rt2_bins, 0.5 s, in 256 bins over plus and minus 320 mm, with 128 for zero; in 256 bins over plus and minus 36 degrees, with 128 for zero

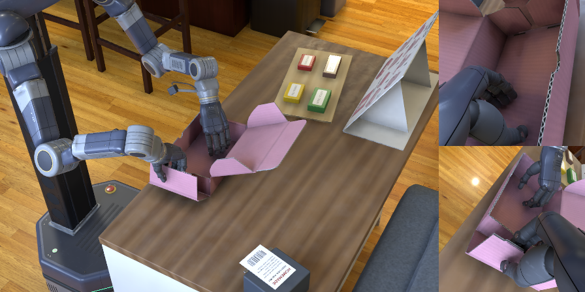R 521 -191 86, 0 -6 -100, 2 100 -6, 0, tips 15 35 124, 23 47 124, 5 49 124, -13 49 122, -28 51 110. L 532 31 17, 1 0 -100, -66 75 -1, 42, tips 15 -18 124, 21 -75 126, 3 -74 125, -12 -75 122, -27 -77 109. Base. Camera 1286 -1171 1320, -38 63 -68, 87 48 -4

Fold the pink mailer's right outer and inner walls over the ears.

0 128 142 133 99 129 128 255 128 128 128 128 128 128 128 128 128 128 128 128 128 127 128 128 128 128 128 128 128 151 128 128 128 128 128 128 128 128 128 128 128 128 128 128 128 128 128 128
